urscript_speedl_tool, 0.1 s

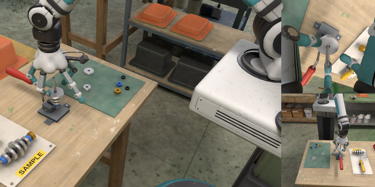R -211 589 677, 0 100 0, -78 0 -62, 53, tips 0 -34 136, 113 -37 129, 21 28 136, -21 28 136, -112 -36 130. Base. Camera 709, 8 65 76, 99 -12 0

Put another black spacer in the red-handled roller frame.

speedl(in_tool([0.001, -0.018, -0.163, 0.00, 0.00, -0.11]), a=5)
rq_move(198)
set_thumb([0.000, 0.016, 0.005])
set_index([0.000, 0.000, 0.000])
set_middle([-0.024, -0.031, 0.002])
set_ring([0.023, -0.028, 0.002])
set_little([0.000, 0.000, 0.000])
set_base([0.000, 0.000, 0.00])
